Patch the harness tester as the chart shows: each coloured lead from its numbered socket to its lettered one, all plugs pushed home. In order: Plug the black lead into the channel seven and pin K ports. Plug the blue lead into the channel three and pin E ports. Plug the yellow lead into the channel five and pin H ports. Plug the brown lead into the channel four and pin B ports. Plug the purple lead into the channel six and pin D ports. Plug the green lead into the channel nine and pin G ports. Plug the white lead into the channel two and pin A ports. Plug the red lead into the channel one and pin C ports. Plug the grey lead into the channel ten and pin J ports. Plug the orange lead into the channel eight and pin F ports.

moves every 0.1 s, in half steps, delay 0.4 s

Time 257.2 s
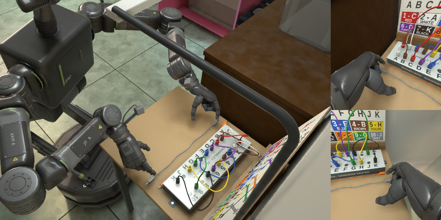C552 R489707358547587517526505403054t515500625i515594625m506543575r490540566l479539559e414658312 L541707405501588453400496492055t515501624i515406625m507456574r490460566l478461559e506666505

R488512511 L494516508
R484504520 L487508513
R481498526 L479502516
R481486526 L474498520
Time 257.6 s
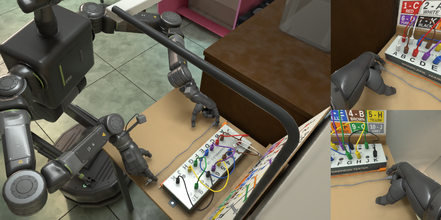C552 R490717357547587517526505403054t515500625i515594625m506543575r490540566l479539559e414662313 L542716404501588452400497492055t515501624i515406625m507456574r490460566l478461559e505670504

R484470523 L471494520
R490442512e509470502 L476480517
R499422502e503456497 L483462512
R503424497e498458496 L493436505e507464503
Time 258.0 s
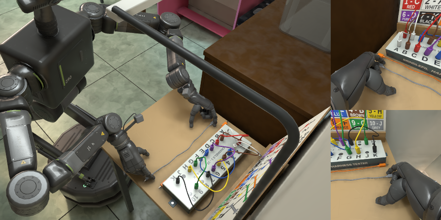C552 R487719360547587517526505403054t515500625i515594625m506543575r490540566l479539559e415664313 L540719406501588452400497492055t515501624i515405625m507456574r490460566l478461559e504672506

R501444496 L500426500e510460498
R500470497 L504430495e508466494
R500488500 L503450497e505478494
L500472500
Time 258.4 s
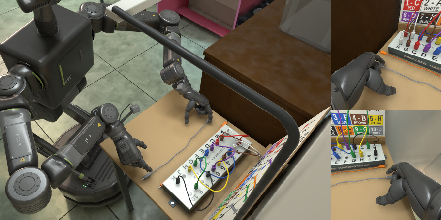C552 R485711363547587517526505403054t515500625i515594625m506543575r490540566l479539559e416659313 L536717409501588452400497492055t515501624i515405625m507456574r490460566l478461559e504671510

R499498502 L499490502
hold
hold
hold
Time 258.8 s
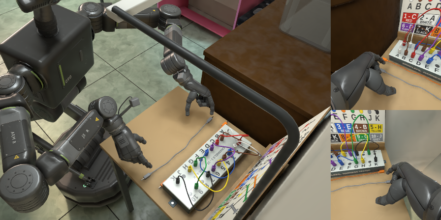C552 R485701363547587517526505403054t515500625i515594625m506543575r490540566l479539559e416655313 L536702409501588452400497492055t515501624i515405625m507456574r490460566l478461559e505664510

R500496497496496505500t500505500i500494500 L500498500507502498500t500495500i500506500
R499492494494492511500t500510500i500488500 L501500498514506496500t500489500i500511500
R500488490490486518500t500511500i500488500 L504500498523512493500t500488500i500512500
R501488486487482523500t500510500i500488500 L506502499530516491500t500489500i500512500
R501486483485480524500t500510500i500488500 L506502499534518489500t500490500i500512500
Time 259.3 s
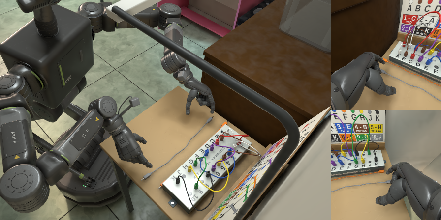C552 R486701363547587517526505403054t515500625i515594625m506543575r490540566l479539559e416655313 L536701409501588452400497492055t515501624i515405625m507456574r490460566l478461559e505663510

R500486484485480524500t500510500i500488500 L506504499536516488500t500490500i500512500
R501484486484480526500t500509500i500488500 L506504499536516488500t500491500i500512500e507474462
R501484486484480526500t500509500i500495500 L507502498533518488500t500491500
R501486486484480526500t500510500i500495500 L507502498533518488500t500490500i500506500
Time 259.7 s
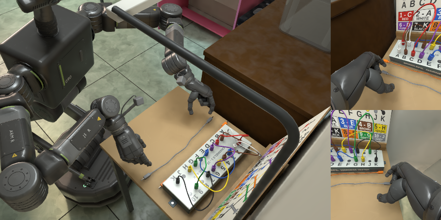C552 R486700360535593514534502406036t515511625i515580625m506543575r490540566l479539559e416652313 L537702409502594465400502499036t515489624i515419625m507456574r490460566l478461559e506661505

R501486486485482524500t500503499i500495499 L504504498534516489500t501498499i501504499
R502490488489484520500t501510497i502485496m500500497r500500498l500500498 L504504498534516489500t501493498i502511497m500500498r500500498l501500499
R501492493491488514500t500503500i500499500m500501500r500501500l500500501 L506504499534518489500t500497500i500501500m499500500r500500501l501500500
Rt501509499i501495499m500500499r500500499l501500500e505488504 L506504499533518488500t500494499i500504499m499500500r500500499
